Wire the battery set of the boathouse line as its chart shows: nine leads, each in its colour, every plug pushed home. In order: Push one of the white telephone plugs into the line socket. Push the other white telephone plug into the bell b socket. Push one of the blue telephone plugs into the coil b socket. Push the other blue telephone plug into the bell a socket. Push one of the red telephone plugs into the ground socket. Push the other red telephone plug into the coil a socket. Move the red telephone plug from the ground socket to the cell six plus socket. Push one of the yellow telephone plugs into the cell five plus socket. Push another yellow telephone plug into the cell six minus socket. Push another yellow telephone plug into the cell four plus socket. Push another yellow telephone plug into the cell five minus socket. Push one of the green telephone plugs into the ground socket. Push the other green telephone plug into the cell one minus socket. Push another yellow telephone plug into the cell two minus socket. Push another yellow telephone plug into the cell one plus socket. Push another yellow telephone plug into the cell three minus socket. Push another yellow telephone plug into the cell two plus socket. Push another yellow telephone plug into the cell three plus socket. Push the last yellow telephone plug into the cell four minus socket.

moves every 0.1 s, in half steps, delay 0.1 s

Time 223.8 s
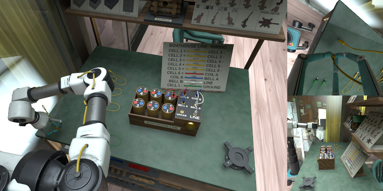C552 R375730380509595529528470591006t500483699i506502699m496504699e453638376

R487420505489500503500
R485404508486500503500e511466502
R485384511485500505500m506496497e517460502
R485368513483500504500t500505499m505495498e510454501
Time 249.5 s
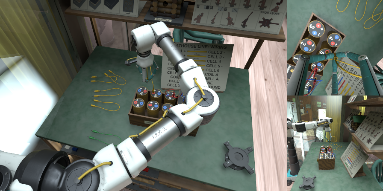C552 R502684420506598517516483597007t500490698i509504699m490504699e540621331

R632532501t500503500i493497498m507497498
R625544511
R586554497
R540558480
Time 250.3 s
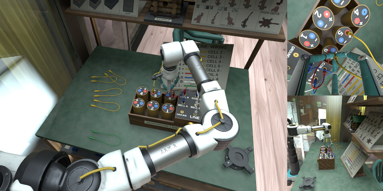C552 R528696415505598518509481598008t500490699i510504700m490504700e548626316

hold
hold
R497506497499500504500t500505499i490496497m510496497
R498514496500498508500t500505498
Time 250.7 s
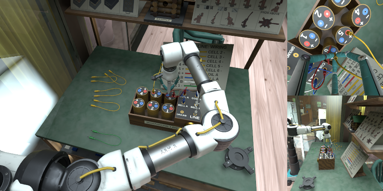C552 R528697415506598518509481598008t500490699i510504700m490504700e548626316

R498518496i490495496
R498516496t500505498m510495496
R497512497
R496514499
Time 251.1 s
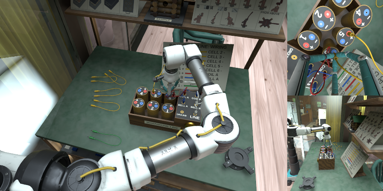C552 R528699414502598519509481598007t500491699i509505700m490504700e549628315

R497516497
R499518499
R499520499t500506498i488494495m512494495
R499520499t500507498i487493495m513493495
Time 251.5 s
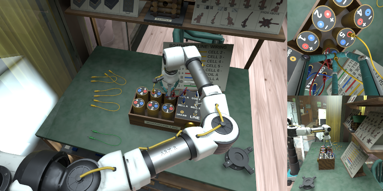C552 R528701414502598519509481598007t500491698i509505699m490504700e549628314

Rm514493495
hold
Ri487493495
hold
hold
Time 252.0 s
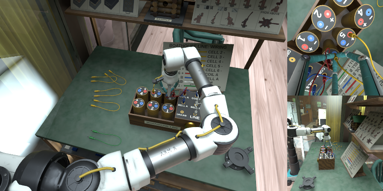C552 R528702414502598519509481598007t500492698i509505699m491504699e549629314

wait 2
R500512497501500499500t500513495i479488491m521489491
R498512496504500498500t500520491i470483485m530484485
Rt500521492i469483485m531483485
R500514497t500520492
R500516497
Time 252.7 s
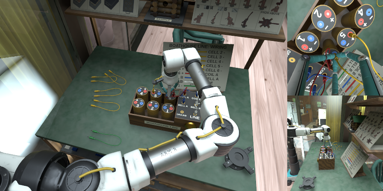C552 R528702414502598521508479597005t500493697i509505699m491505699e549629313

R501520499
R501526499
R501530499
R501534499
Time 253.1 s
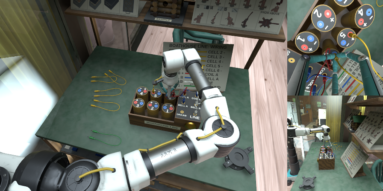C552 R528702414502598522508478597005t500494697i509505699m491505699e549629313

R501536499
hold
hold
hold
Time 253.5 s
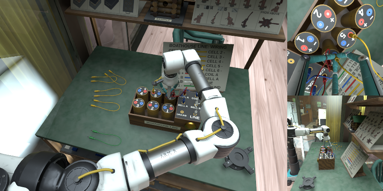C552 R527703414502597522508477597005t500494696i508506699m491505699e549630313

hold
hold
hold
R501510501t500517493i471482485m530483485
R501498501t500509497i481488491m520489491
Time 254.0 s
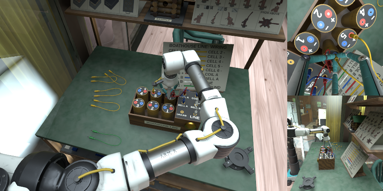C552 R528704414502597522508478597005t500494696i509506699m491505699e549630313

R500494503t500497501i496497498m504498498
R499492501496500499500t500491503i505503500m495503500
R499480504477500501500t500491502i505504500m494505500
R498466511458500505500t500492502i505504501m494505501e459478592
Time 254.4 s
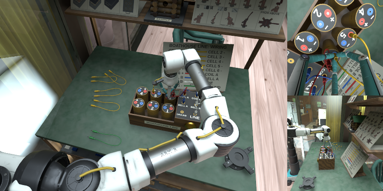C552 R528703414502598521508479597010t500489698i511505699m490504699e549630313

R495460512458500505500t500495501i502502500m498502500
R492466509t500500501i500500501
R494478497t500502500i499499500
hold
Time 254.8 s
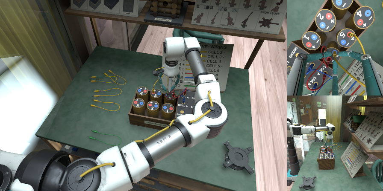C552 R528699415500600500509500600023t500481700i515509700m485509699e543626326

hold
hold
hold
hold
